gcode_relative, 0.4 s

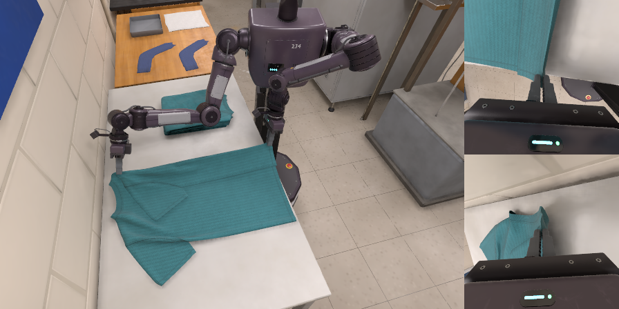R 475 -666 98, 50 -13 -86, -86 -22 -47, 3. L 323 -55 97, 27 -11 -96, -94 -24 -24, 4. Base. Camera 1146 -210 987, -65 0 -76, 0 100 -1

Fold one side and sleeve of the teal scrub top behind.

T1 G91 G1 X-21.4 Y-6.0 Z-28.0 A1.4 B0.3 C1.0 S3.7
T2 G91 G1 X-21.2 Y-5.7 Z-27.4 A0.0 B0.0 C0.0 S4.5
